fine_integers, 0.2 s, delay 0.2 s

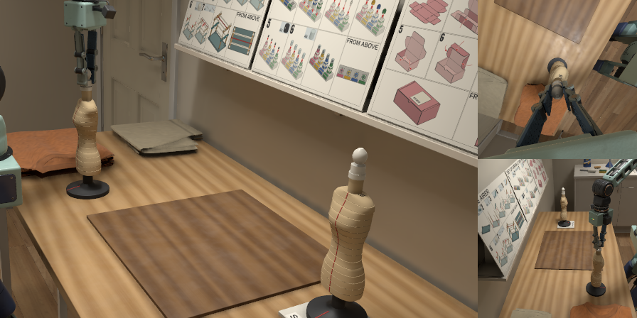R 337 242 313, 0 0 -100, -78 -63 0, 24. Base. Camera -115 -1189 634, 51 79 -33, 85 -52 7
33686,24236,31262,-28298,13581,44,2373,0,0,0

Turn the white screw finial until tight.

33628,24311,31261,-25915,17733,35,1900,15,-11,0
